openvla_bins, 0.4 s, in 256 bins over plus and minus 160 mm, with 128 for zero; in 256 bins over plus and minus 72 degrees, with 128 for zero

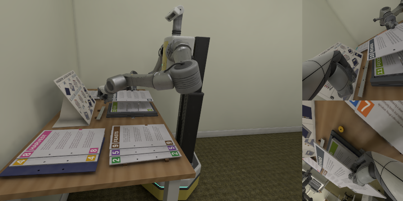R -151 -82 1210, 20 22 -95, -10 97 20, 0, tips 19 52 131, 26 67 134, 7 66 133, -11 47 60. L -280 10 908, -29 78 55, 58 60 -54, 0, tips 22 -47 87, 19 -52 135, 6 -47 80, -11 -43 72. Base. Camera 1180, 6 -95 -31

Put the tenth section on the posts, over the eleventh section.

132 137 110 129 128 128 0 128 128 128 128 128 128 128 128 128 128 128 128 128 128 128 128 128 128 0 128 128 128 128 128 128 128 128 128 128 128 128 128 128 128
